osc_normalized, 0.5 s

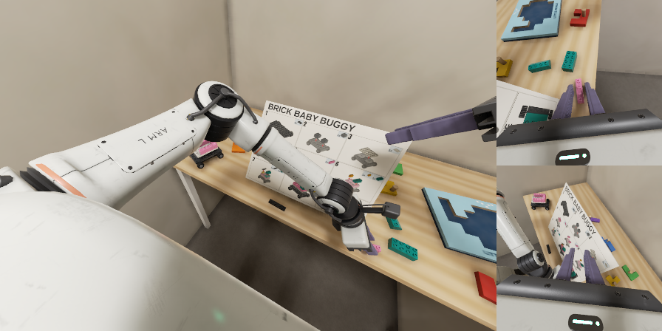R 527 -119 323, 37 52 -77, 82 -58 0, 23. L 432 -210 30, 14 -64 -76, -98 -21 0, 29. Base. Head 27 48. Camera 140 36 537, 60 30 -74, 45 -89 0

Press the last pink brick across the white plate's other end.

[0.000, 0.000, 0.000, 0.000, 0.000, 0.000, 0.64, 0.000, -0.011, -0.028, 0.000, 0.000, 0.000, 1.00, 0.000, 0.000, 0.000, 0.000, 0.000]
